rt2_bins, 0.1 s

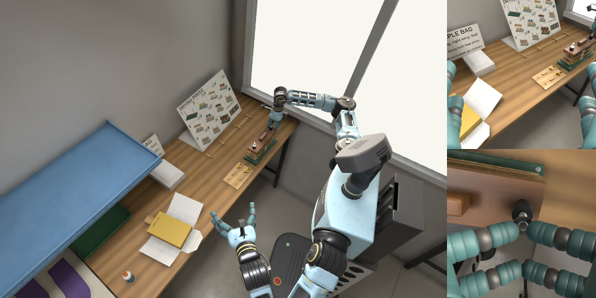R 427 -450 139, 0 -1 -100, -7 -100 1, 5, tips 19 -9 109, 19 11 110, -19 6 108, -19 -6 108. L 394 237 404, 58 -75 -33, -79 -61 -1, 112, tips 19 66 131, 19 -66 131, -19 -66 131, -19 66 131. Base. Camera 260 596 1231, 26 -56 -78, -92 -40 -1

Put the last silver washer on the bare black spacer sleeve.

0 128 128 128 128 128 128 255 128 126 129 128 131 130 128 129 129 128 127 128 128 128 128 128 128 128 0 128 128 128 128 128 128 128 128 128 128 128 128 128 128 128
